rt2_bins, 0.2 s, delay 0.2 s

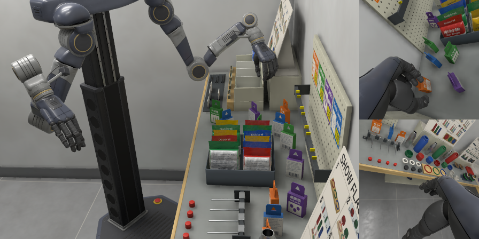R 291 -445 1108, 0 -1 -100, 100 0 0, 96, tips 15 -12 123, 21 106 124, 4 106 125, -13 107 122, -28 104 102. L 424 431 1015, -3 2 -100, -92 38 3, 29, tips 15 -25 125, 21 -69 126, 4 -69 125, -13 -70 121, -28 -72 109. Base. Camera 1258 -972 1708, -61 63 -48, 75 65 -9

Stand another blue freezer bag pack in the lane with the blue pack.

0 128 128 128 128 128 128 0 128 128 128 128 128 128 128 128 128 128 128 128 128 128 128 150 97 127 128 129 112 180 128 128 128 128 128 128 128 128 128 128 129 128 128 129 128 128 128 128
